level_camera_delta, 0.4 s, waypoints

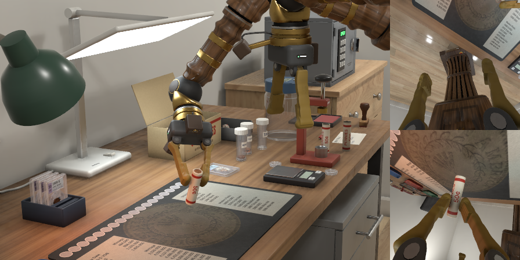R -9 409 1224, 8 69 -72, 96 14 24, 19. L 156 252 1086, 0 100 0, -30 0 95, 100. Camera 496, -1 25 97, 100 2 0

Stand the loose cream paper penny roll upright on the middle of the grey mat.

R487518486472517483490 L500500500
